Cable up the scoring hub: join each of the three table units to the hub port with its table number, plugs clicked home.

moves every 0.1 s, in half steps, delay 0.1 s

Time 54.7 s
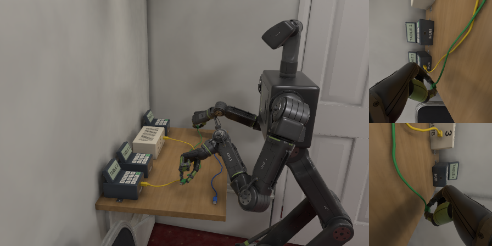C522 R520681699494571571400501491004t515532624i517558626m507544563r490542557l478541551e618662654 L500675539468571437589499455004t515467624i516442626m507455562r490458556l478458551e561667491

L502500496
hold
R502498501
R502498501
hold
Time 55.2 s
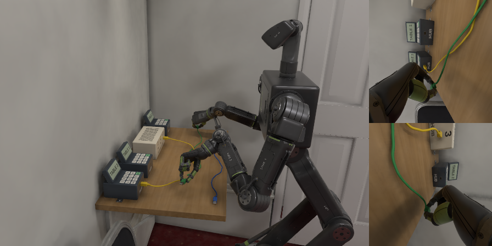C522 R520681699494571570400500491004t516532624i517558626m507545562r490542556l478541551e618662654 L500675538469571437589499455004t515467624i516442626m507455562r490458556l478458551e561667491

R501498498 L501500498
hold
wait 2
Re490516473
Re478530448 L501498498
R499496497e471534438
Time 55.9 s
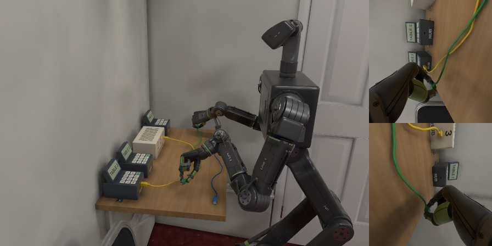C522 R520681699494571570400500491004t516532624i517558626m507545562r490542556l478541551e616665649 L500675538469571437589499455004t515467624i516442626m507455562r490458556l478458551e561667491

Re467530438
Re465526438
Rt503515495r500501499e466520445
hold
hold
